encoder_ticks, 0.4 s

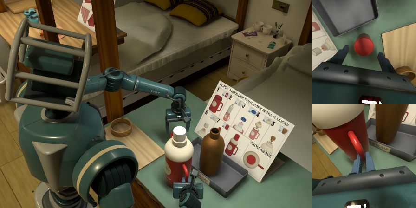R joints -16 38 -7 116 70 -41 -44, 405 -185 108, 57 64 -51, 75 -67 0, 12. L joints 79 5 -103 46 -87 72 -80, 581 63 106, 0 -1 -100, -85 52 0, 86. Torso joints 490. Base. Camera -194 -727 1156, 49 60 -63, 77 -63 0
1867,2477,1966,3373,2839,1578,1553,12,2951,2111,876,2572,1053,2872,1137,86,490,0,0,2048

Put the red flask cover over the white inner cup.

1866,2476,1966,3371,2844,1583,1544,0,2936,2101,872,2557,1047,2859,1134,86,490,0,0,2048
